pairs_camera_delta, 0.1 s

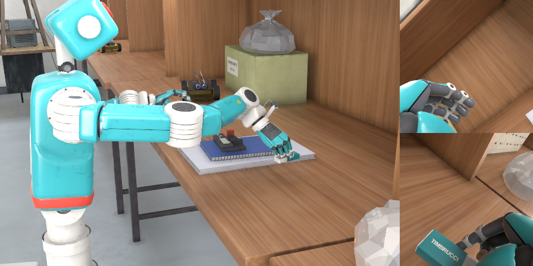R 207 54 1149, 41 78 47, 50 23 -83, 12, tips 11 13 82, 10 41 83, 4 30 43, -7 28 39, -15 27 35. L -45 -80 1447, 83 53 18, -53 85 -4, 30, tips 10 -11 82, 14 -51 83, 2 -51 82, -9 -52 80, -18 -53 72. Camera 456, -3 -96 -29

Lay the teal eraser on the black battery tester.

R: position x=-27 y=-27 z=+35 rotation rx=-0.2 ry=-15.2 rz=-4.7 grip=-12 thumb thumb_x=+0 thumb_y=+8 thumb_z=-1 index index_x=+1 index_y=-9 index_z=-3 middle middle_x=+0 middle_y=+0 middle_z=+0 ring ring_x=+0 ring_y=+0 ring_z=+0 little little_x=+0 little_y=+0 little_z=+0 | L: position x=+0 y=+0 z=+0 grip=-1 thumb thumb_x=+0 thumb_y=+0 thumb_z=+0 index index_x=+0 index_y=+0 index_z=+0 ring ring_x=+1 ring_y=+1 ring_z=+0 little little_x=+0 little_y=+0 little_z=+0
